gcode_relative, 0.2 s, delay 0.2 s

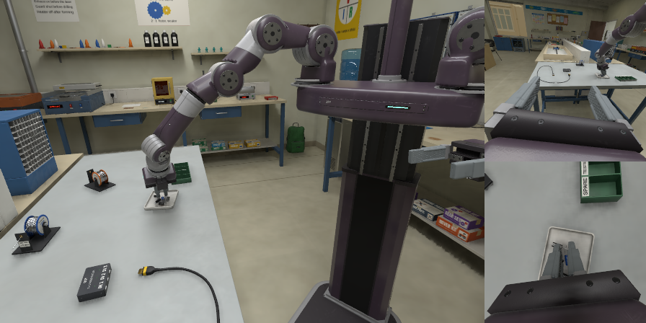R 414 -553 29, -24 -46 -86, -90 44 2, 15. L 255 167 252, 71 -70 -7, -71 -70 -11, 94. Base. Camera 845 185 444, -71 -61 -36, -64 77 -3

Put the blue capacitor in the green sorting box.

T1 G91 G1 X0.0 Y0.1 Z-0.6 A0.0 B0.0 C0.0 S14.7
